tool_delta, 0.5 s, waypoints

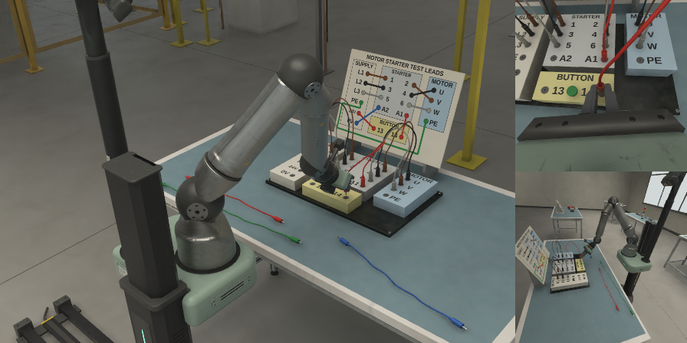R 191 954 1554, 43 70 57, 80 0 -60, 12. Base. Camera 1888, -3 49 87, 100 7 0

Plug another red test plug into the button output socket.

R490500508500500500488 B500500500
